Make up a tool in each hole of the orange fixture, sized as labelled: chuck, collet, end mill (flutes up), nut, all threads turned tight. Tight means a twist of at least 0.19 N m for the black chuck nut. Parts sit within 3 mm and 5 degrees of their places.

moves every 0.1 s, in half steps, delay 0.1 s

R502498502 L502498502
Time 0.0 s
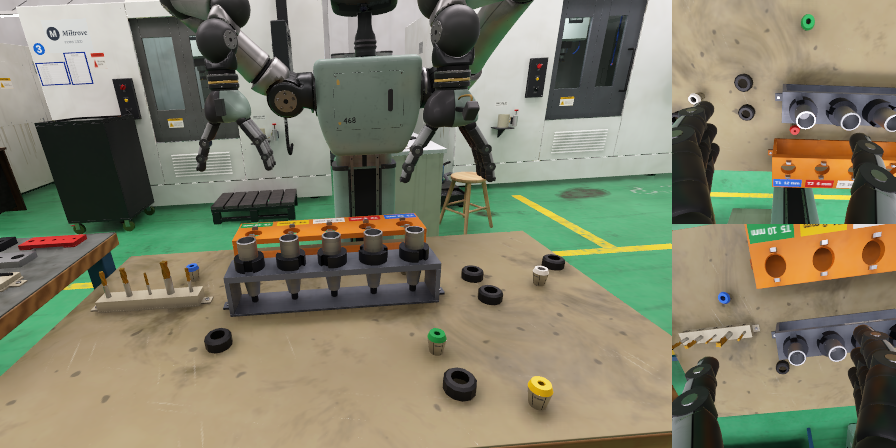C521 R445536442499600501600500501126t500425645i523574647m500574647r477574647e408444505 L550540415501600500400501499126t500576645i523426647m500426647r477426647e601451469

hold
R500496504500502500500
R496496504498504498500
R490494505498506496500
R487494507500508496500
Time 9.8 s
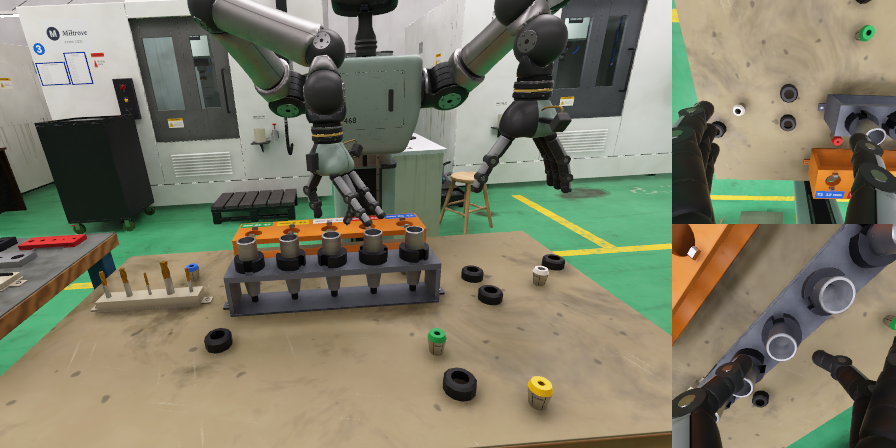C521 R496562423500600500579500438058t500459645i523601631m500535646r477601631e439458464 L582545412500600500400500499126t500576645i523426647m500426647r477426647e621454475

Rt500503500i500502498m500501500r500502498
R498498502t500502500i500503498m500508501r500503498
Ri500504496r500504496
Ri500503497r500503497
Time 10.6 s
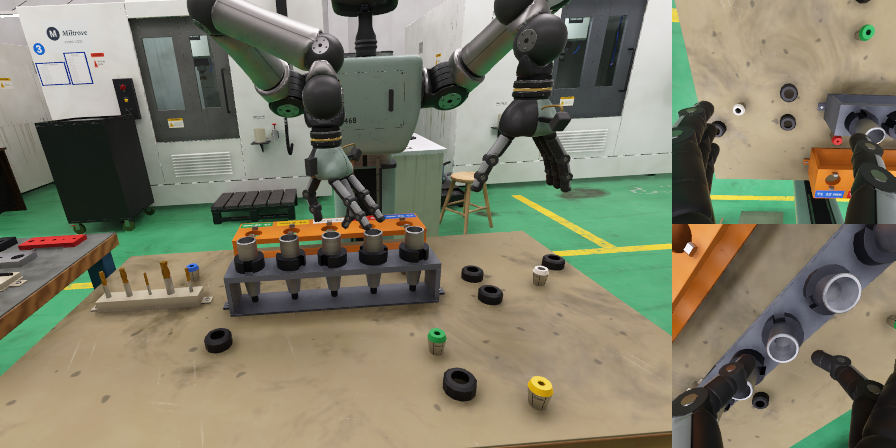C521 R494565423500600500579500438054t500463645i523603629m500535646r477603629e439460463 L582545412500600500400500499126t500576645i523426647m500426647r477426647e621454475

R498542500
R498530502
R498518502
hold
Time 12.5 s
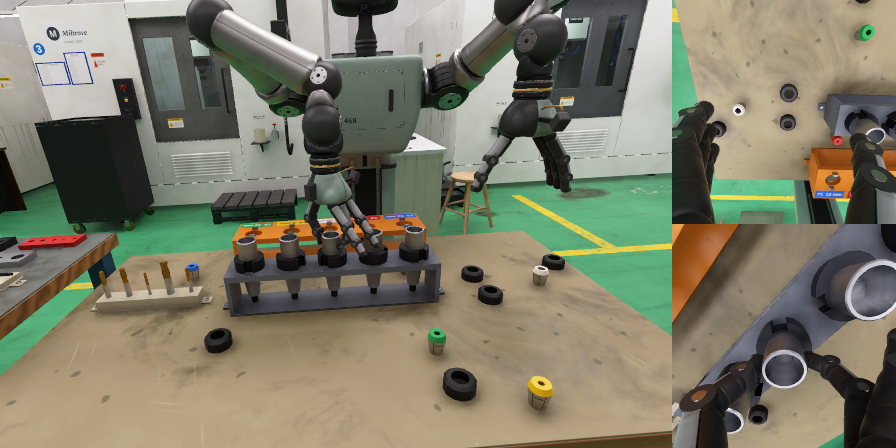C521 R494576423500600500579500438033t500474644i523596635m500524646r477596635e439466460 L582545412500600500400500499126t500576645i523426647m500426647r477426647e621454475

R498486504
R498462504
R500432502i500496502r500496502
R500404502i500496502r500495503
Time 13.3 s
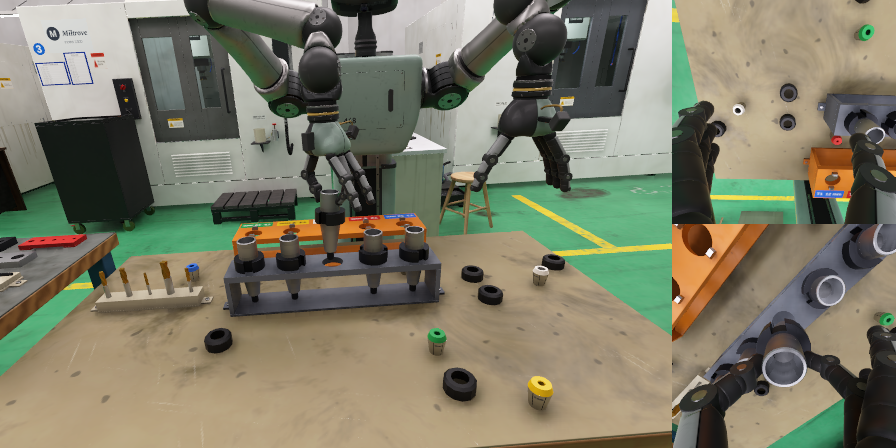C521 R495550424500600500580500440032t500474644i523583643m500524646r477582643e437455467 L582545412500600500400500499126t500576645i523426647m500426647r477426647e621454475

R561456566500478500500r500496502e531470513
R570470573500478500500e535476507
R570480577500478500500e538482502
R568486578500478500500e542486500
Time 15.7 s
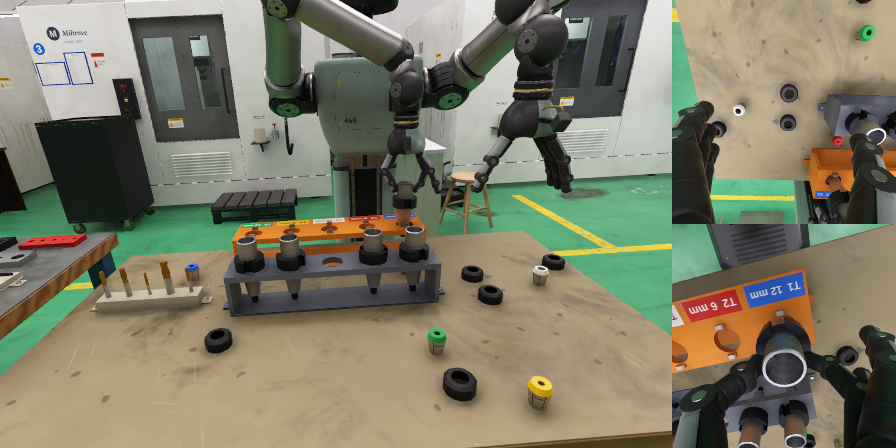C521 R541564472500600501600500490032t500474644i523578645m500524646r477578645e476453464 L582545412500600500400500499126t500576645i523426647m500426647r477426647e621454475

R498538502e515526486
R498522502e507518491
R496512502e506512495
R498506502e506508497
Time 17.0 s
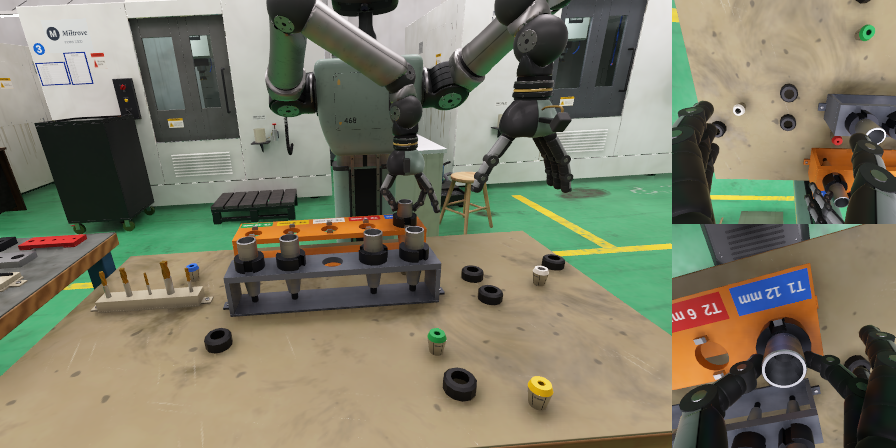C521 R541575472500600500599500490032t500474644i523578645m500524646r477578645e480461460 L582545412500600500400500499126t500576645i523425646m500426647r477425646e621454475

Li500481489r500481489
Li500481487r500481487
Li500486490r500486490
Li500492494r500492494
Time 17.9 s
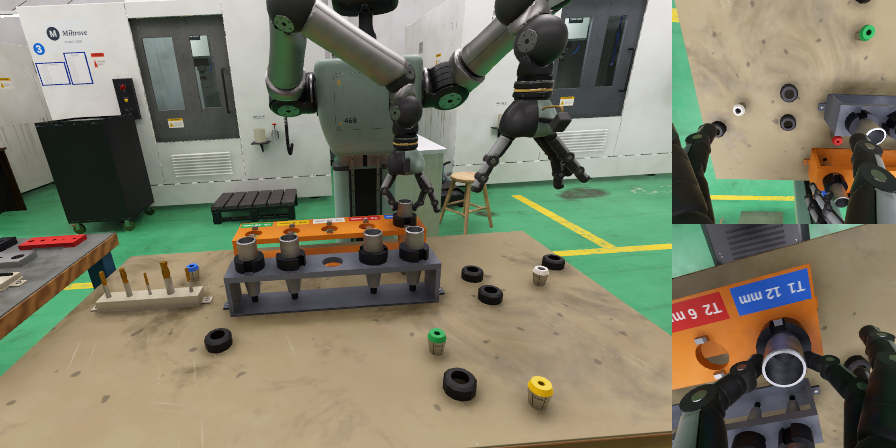C521 R541575472500600501599500490032t500474644i523578645m500524646r477578645e480461460 L582545412500600500400500499126t500576645i523397629m500426647r477397629e621454475

hold
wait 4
R498502502t500517494m500474490 Lt500498500m500502500
R498506504t500505499m500492498 Lt500495500m500506500
Rt500499500m500500501 Lt500492500m500509500
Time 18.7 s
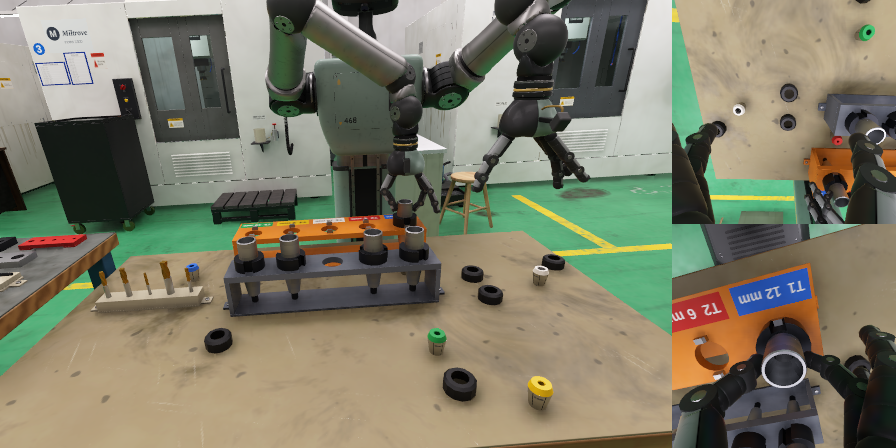C521 R541575472500600500599500490033t500474644i523578645m500524646r477578645e480461460 L582545412500600500400500499126t500574645i523397629m500428647r477397629e621454475

Rm500501500 Lt500490500m500510500
Lt500490500m500510500
Rt500499500m500500499 Lt500491500m500510500
Rt500497500m500503500 Lt500493500m500510500
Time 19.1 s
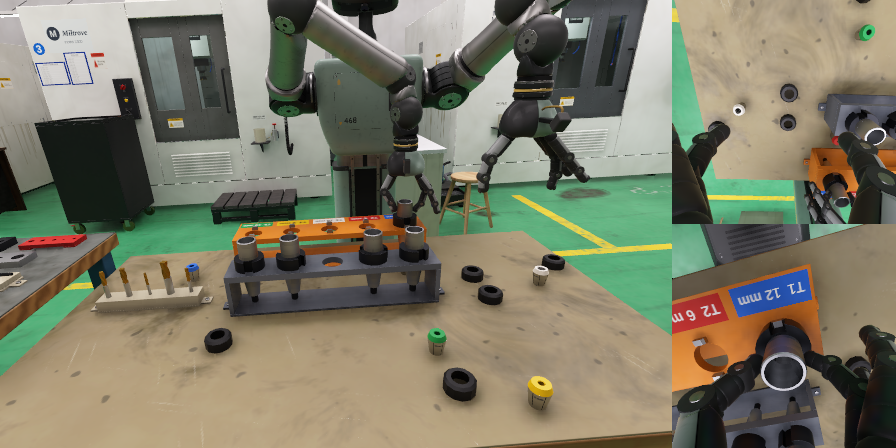C521 R541576473500600501599500490037t500472644i523578645m500526646r477578645e480461460 L582545412500600500400500499105t500563646i523397629m500440647r477397629e621454475

R496494502t500492500i500509495m500508500r500509495 Lt500494499m500511499
R496472502t500491500i500514492m500509500r500515491 Lt500494499m500511500
R492448499t500494500i500514492m500506500r500519488 Lt500493499m500511500
R467434491i500512492r500515490 Lt500492500m500511500
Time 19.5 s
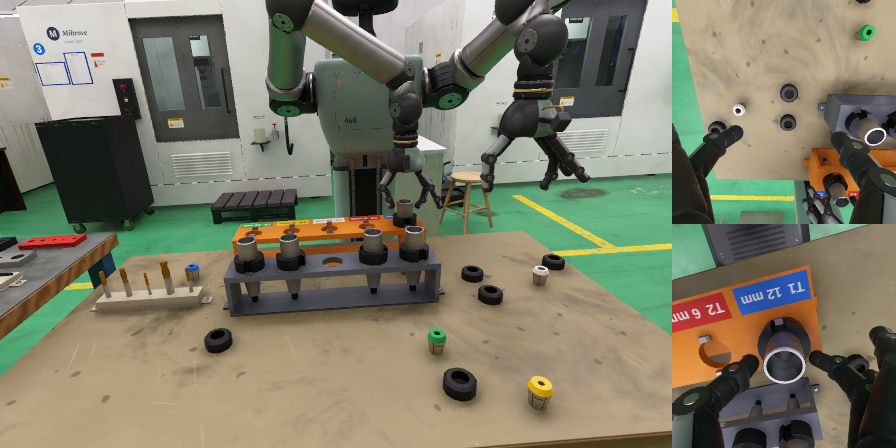C521 R541572472500600500599500490051t500465644i523588640m500534646r477588640e479460460 L582545412500600500400500499084t500555645i523397629m500454647r477397629e621454475

R438434484i500509493r500510493e422456520 Lt500491500m500505500
R415446476i500508494r500506496e404464522 Lt500491500m500505500
R400460470e396478521 L494496503t500491500m500504500
R396470468i500503498r500501499e394488523 L481490508500504500500t500491500m500504500
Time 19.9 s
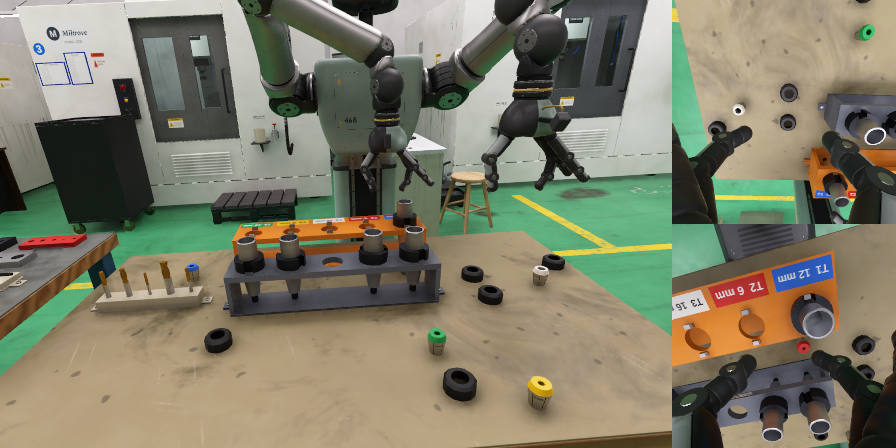C521 R529560469500600500599500490053t500464644i523598632m500535646r477601630e463451464 L582545412500600500400500499069t500547645i523397629m500461647r477397629e621454475

R396474468i500502498e396492529 L461484514500508500500t500496500m500501500
R394478468498500502500r500502498e399498534 L434492521500512500500t500496499i500501501m500511498r500501501
R394480468e403504538 L414504527500514500500t500499500i500500499m500501500r500500499
R394482468e408506541 L406514530500514500500t500496500
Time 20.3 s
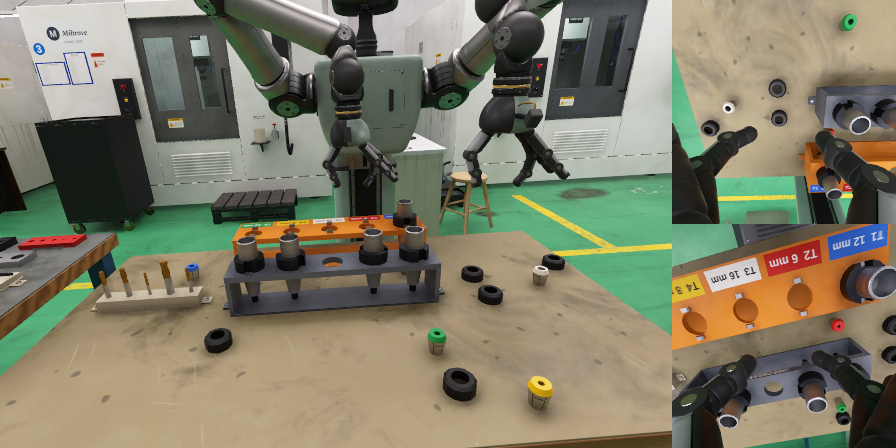C521 R504554461500600500599500490054t500463644i523602629m500535646r477601631e439449471 L572544415500600500400500506054t500540645i523398629m500469646r477398629e617453475

R394482466r500503497e412510545 L407522532500516500500
R396482468e420514546 L410526529498516500500i500498498r500498498
R396482468e426516548 L412532529498516502500i500498498r500498498
R396482468e434518547 L418540526500516502500
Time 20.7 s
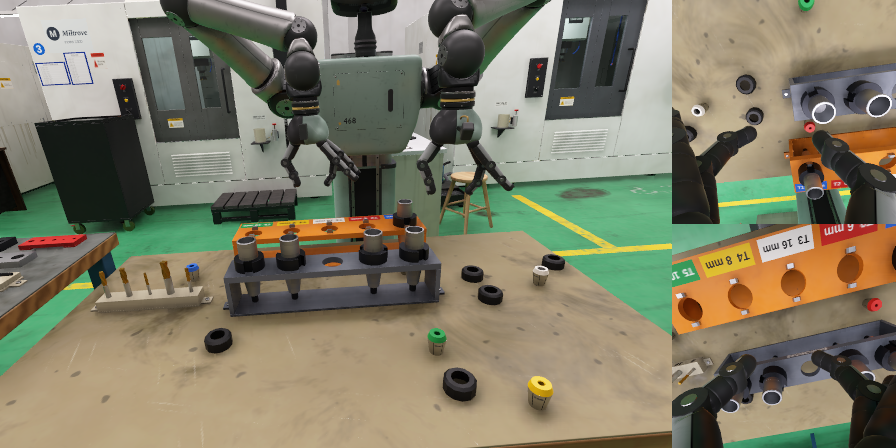C521 R481550453501600500599499490054t500463644i523602629m500535646r477601631e418452481 L552549421500600500402501518054t500537645i523401632m500465647r477401632e608453470

R396482468e442518544 L428546523500514500500
R396484468e450520541 L453546517500510500500i500498498r500498498
R398484468e458520538 L477538510500508502500
R398482468e465518536 L494524505
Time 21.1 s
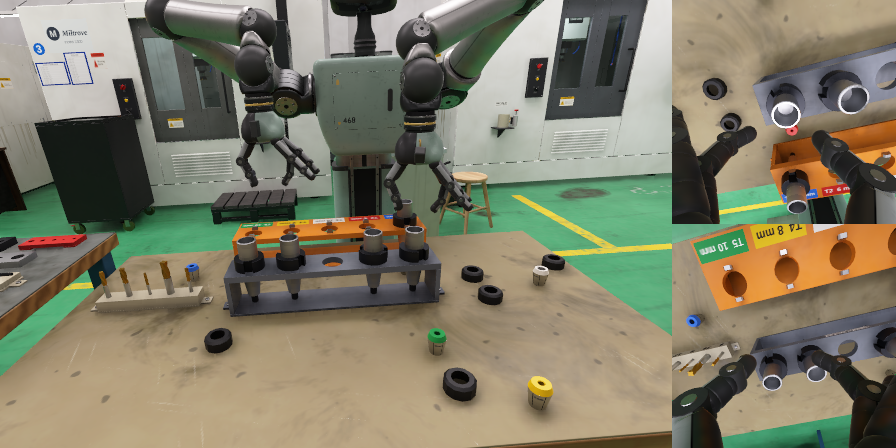C521 R458547446501600501599499490054t500463644i523602629m500535646r477601631e404456492 L538559425501600500404500527054t500537645i523403634m500465647r477403634e599457464

R398482468e473516529 Li500498498r500498498
R398484468e478514522
R398486466e483512516 Li500496497r500496497
R398490466e489510509
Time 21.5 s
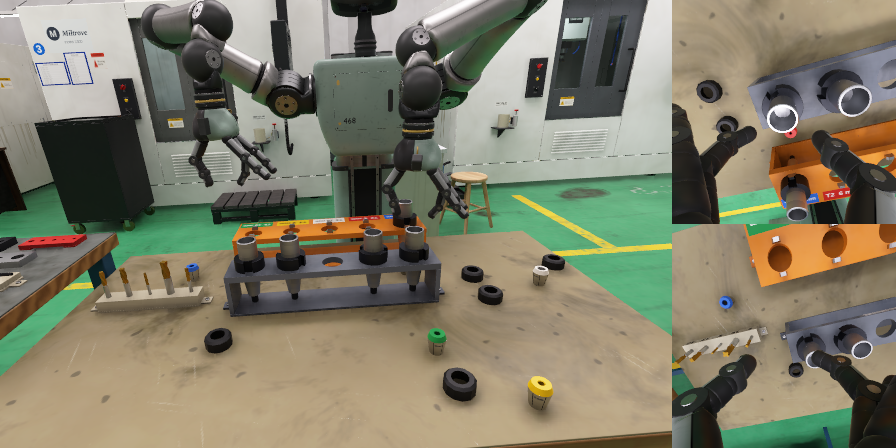C521 R435544439501600501600499490054t500463644i523602629m500535646r477601631e396461500 L538561426500600500404500528054t500537645i523405636m500465647r477405636e598459463

R404496469e492508503 Li500495496r500495496
R425502475e496506498 Li500496496r500496496
R450508483e499506494 Li500496497r500496497
R475508492e501504494 Li500496497r500496497
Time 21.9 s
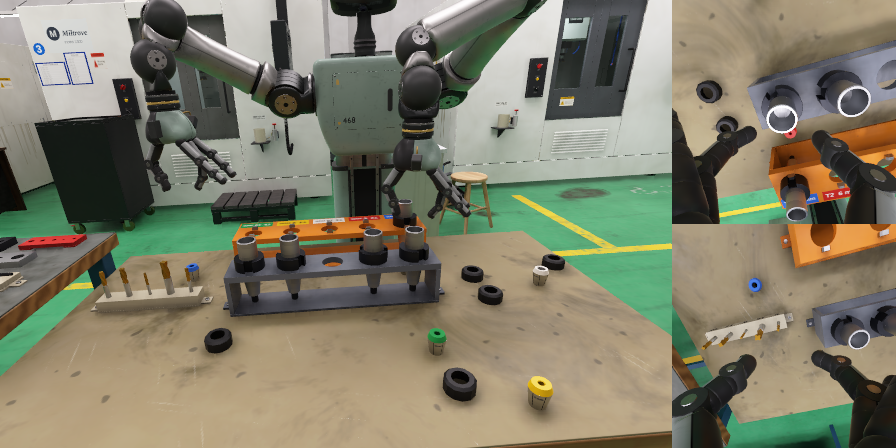C521 R416545433501600501599499490054t500463644i523602629m500535646r477601631e394464502 L537561425500600500404500528054t500537645i523401632m500465647r477401632e598459462

R494500499498500502500
Li500499499r500499499
Li500499499r500499499
hold
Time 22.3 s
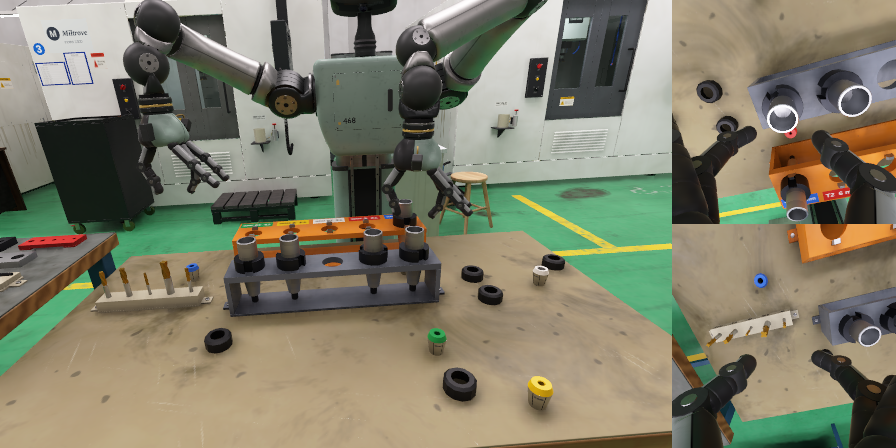C521 R414545432500600500600500490054t500463644i523602629m500535646r477601631e393464502 L538561426500600500404500528054t500537645i523399630m500465647r477399630e598459463

hold
R506498501
L504500502
hold
hold
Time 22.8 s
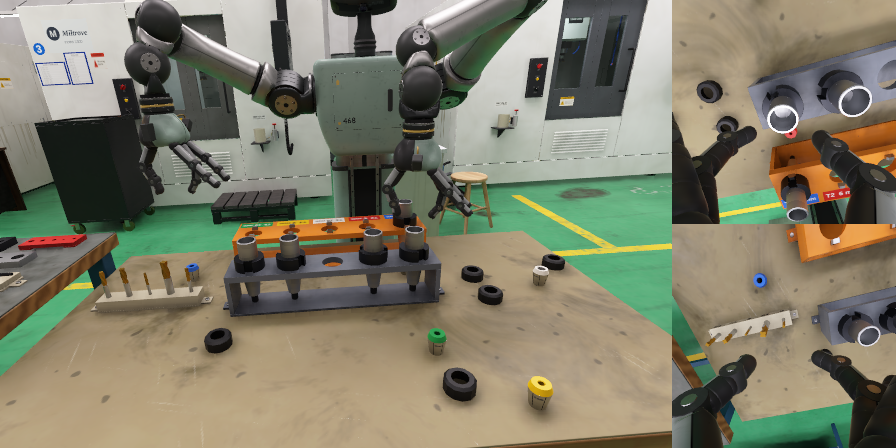C521 R415545432500600500600500490054t500463644i523602629m500535646r477601631e394464502 L538562425500600500404500528054t500537645i523399630m500465647r477399630e598459463

hold
L502522504
L502546504
L504554504500500498500
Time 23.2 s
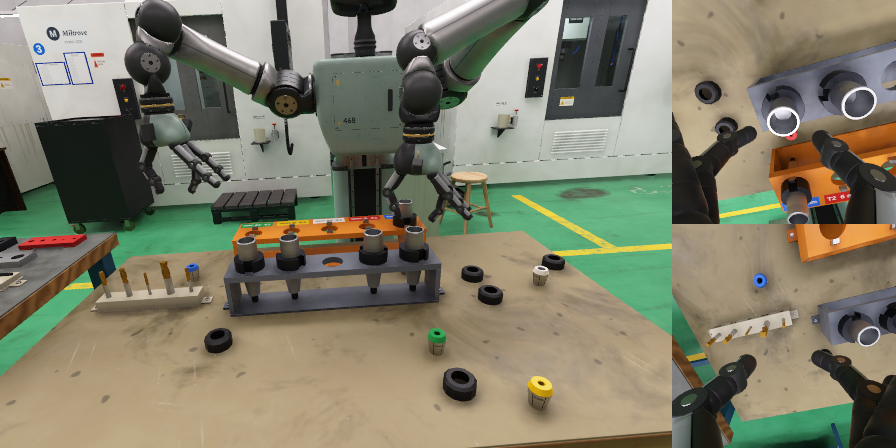C521 R414545432500600500600500490054t500463644i523602629m500535646r477601631e394464502 L538565426500600500404500528054t500537645i523399630m500465647r477399630e598460462

L504546502
L502536502
L500524504
L502512504
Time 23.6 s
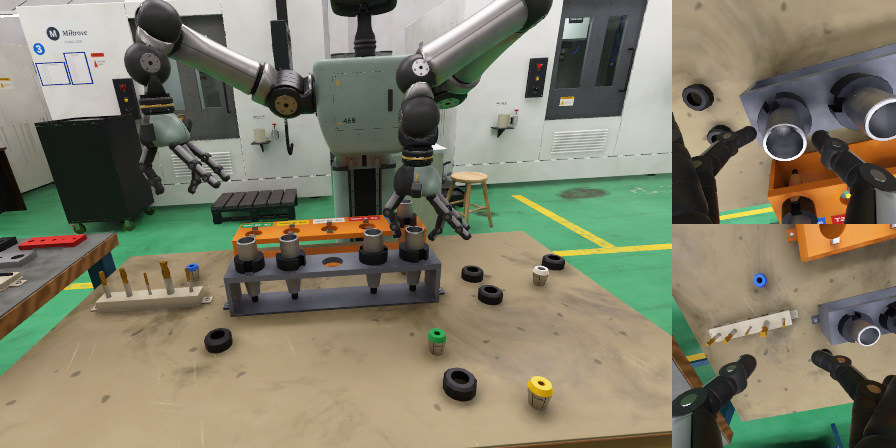C521 R415545432500600500600500490054t500463644i523602629m500535646r477601631e394464502 L538575426501600500404500528054t500537645i523399630m500465647r477399630e597466458

hold
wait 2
Lt500497500i500499499m500503500r500499499
Lt500493500m500507500
Lt500490500m500510500
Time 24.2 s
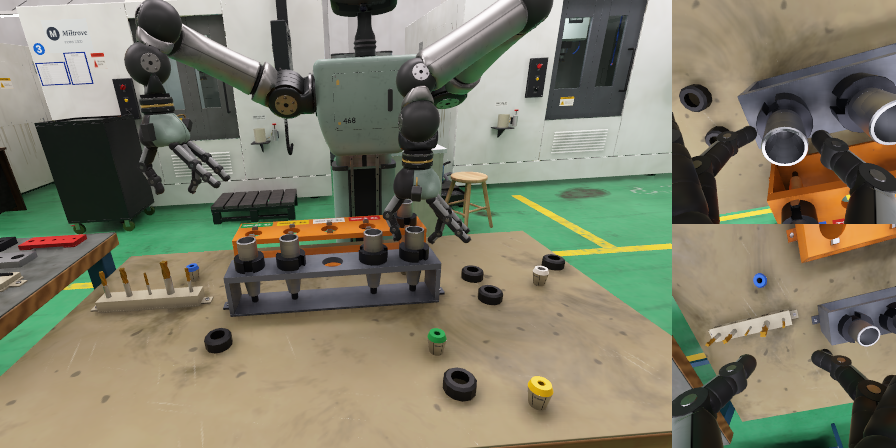C521 R415545432500600500600500490054t500463644i523602629m500535646r477601631e394464502 L538576426500600500404500528053t500536645i523399630m500466647r477399630e597467458

Lt500488500m500511500
Lt500488500i500498498m500511500r500498498
Lt500494498i500499499m500510497r500499499
Lt500486495i500502501m500523491r500502501
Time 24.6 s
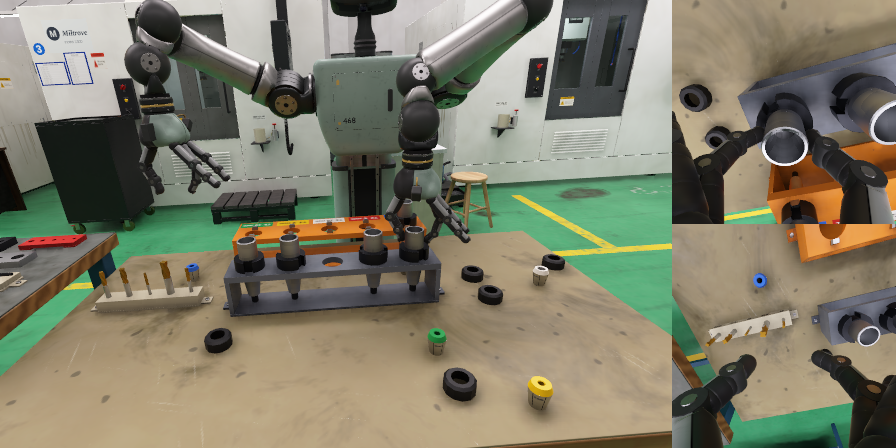C521 R415545432500600500600500490054t500463644i523602629m500535646r477601631e394464502 L538576426500600500404500528035t500527646i523399631m500474647r477399631e597467458

Lt500478490i500504504m500535482r500504504
Lt500477490i500506505m500535483r500506505
Lt500475490i500505504m500536483r500505504
Li500505504r500505504
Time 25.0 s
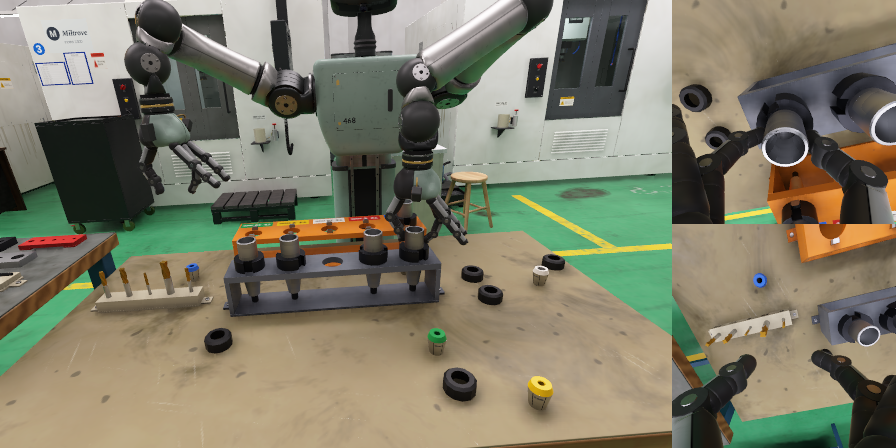C521 R415545432500600500600500490054t500463644i523602629m500535646r477601631e394464502 L538576426500600500404500528032t500526645i523405635m500476646r477405635e597467458

L502492502i500504503r500504503
L500472502
L500444502
L500410502
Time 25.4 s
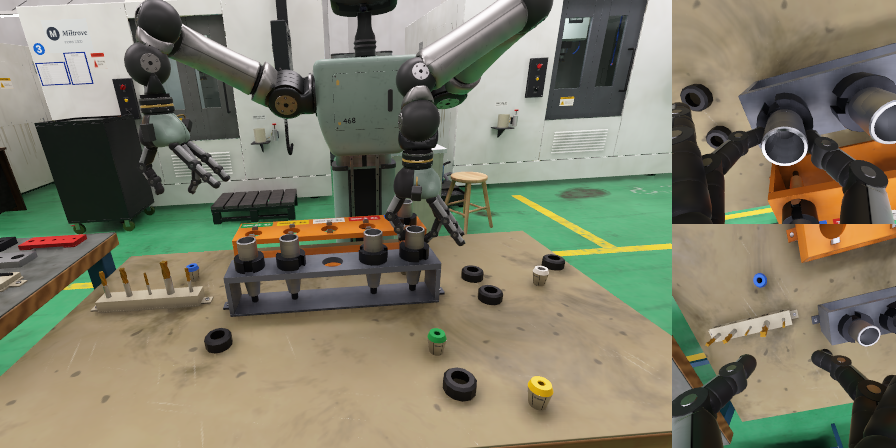C521 R415546432500600500600500490054t500463644i523602629m500535646r477601631e394464502 L538574426501600500404501528032t500526644i523410639m500476646r477410639e597466458

R503496506 L500384504
L495380513500504502500
L489394527500510502500e498446538
L475420555500516500500i500501501r500501501e493454533
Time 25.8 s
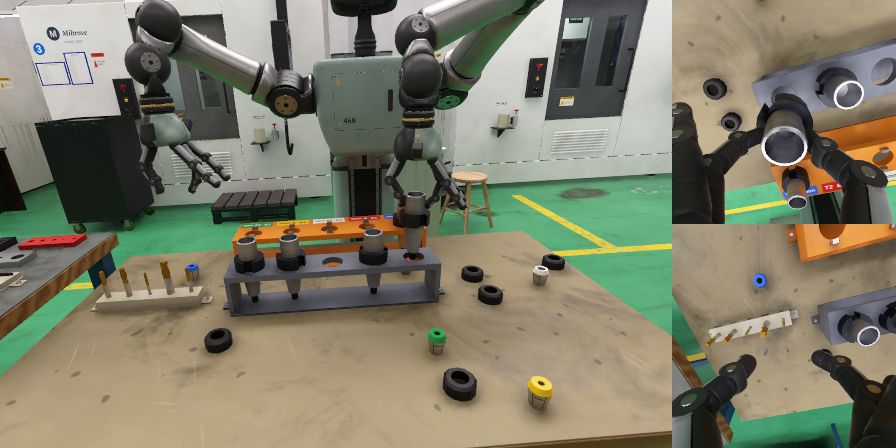C521 R415545432500600500600500490054t500463644i523602629m500535646r477601631e393464502 L538554427500600500404500529032t500526644i523410639m500476646r477410639e599455465

L464446580500518500500e490466525
L455468595500520500500e488476517
L455480597500520500500e483482514
L455488597500522502500e479484510
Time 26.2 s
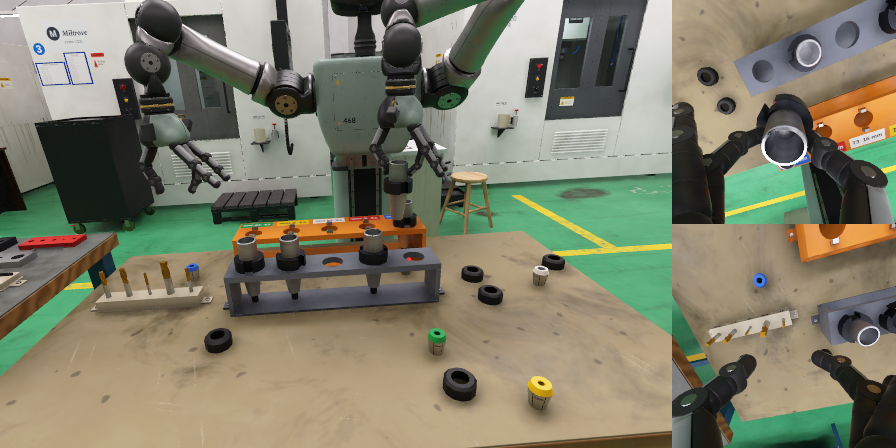C521 R415545432500600500600500490054t500463644i523602629m500535646r477601631e394464502 L530542442501600500409501542032t500526644i523411640m500476646r477411640e598447471

L455494597500522502500e472488505
L455502595500520500500e466494499
L461514588502518500500e461500494
L472526563502514502500e467508489
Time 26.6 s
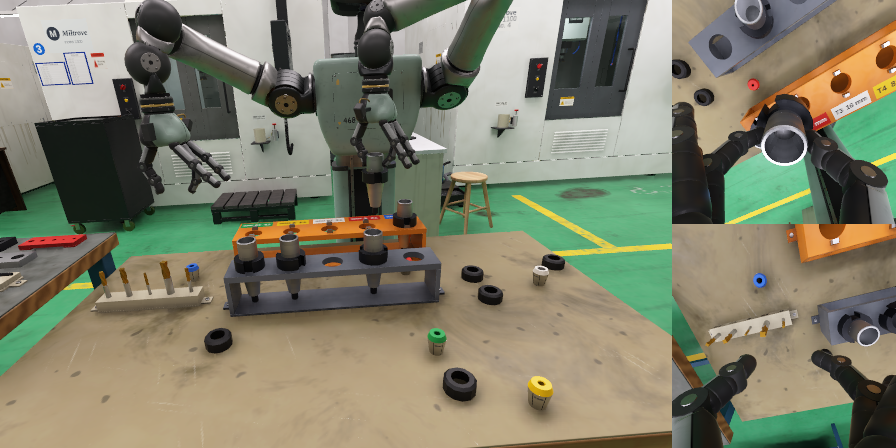C521 R415545432500600500600500490054t500463644i523602629m500535646r477601631e394464502 L520542463501600499417501556032t500526644i523411640m500476646r477411640e592444473

L485530534500510502500e477512486
L497518514500506500500e487510491
Le496504496
hold
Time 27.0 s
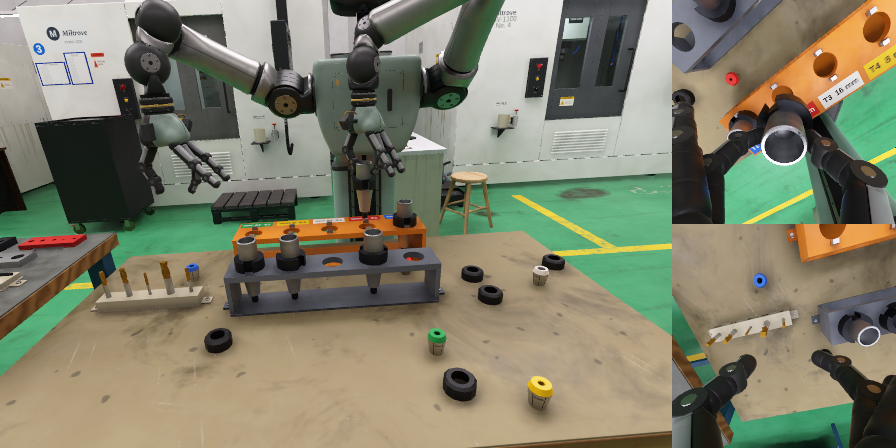C521 R415545432500600500600500490054t500463644i523602629m500535646r477601631e394464502 L516549472501600500422501562032t500526644i523411640m500476646r477411640e587446470

hold
hold
hold
L506516501
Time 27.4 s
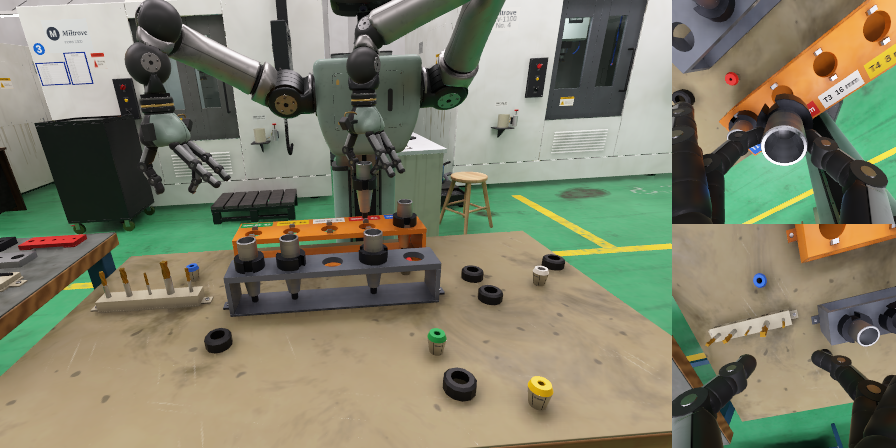C521 R415545432500600500600500490054t500463644i523602629m500535646r477601631e394464502 L516549472501600500422501562032t500526644i523411640m500476646r477411640e587446470

L510538501500498502500
L508552501e490530477
L506556499500498502500e484532478
L504558502e479536476
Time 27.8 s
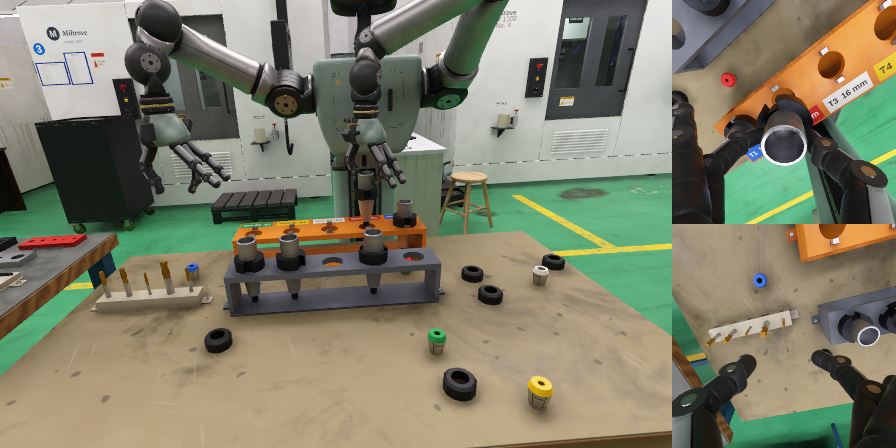C521 R415545432500600500600500490054t500463644i523602629m500535646r477601631e394464502 L517555472500600500421500562032t500526644i523411640m500476646r477411640e586451466

L502556504e478534478
L502546504e480530482
L502532502e487522487
L502518502e489516493
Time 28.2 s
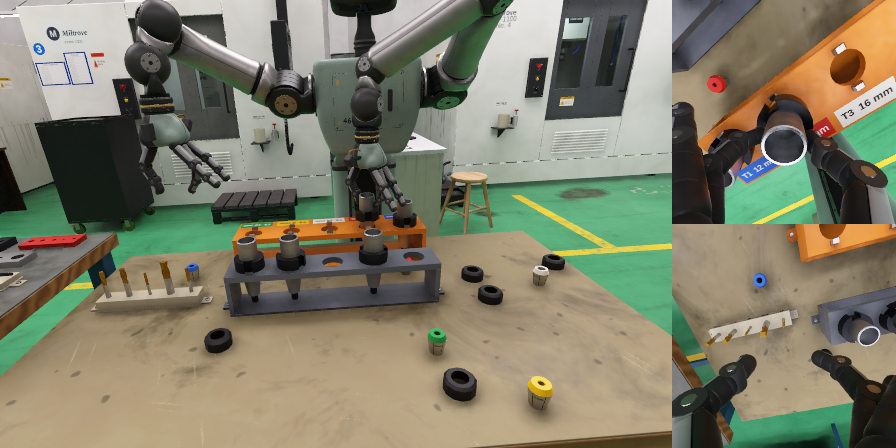C521 R415545432500600500600500490054t500463644i523602629m500535646r477601631e394464502 L518571471500600500421500561032t500526644i523411640m500476646r477411640e581458461

L502510502e492510497
L504508502
L504512500
hold
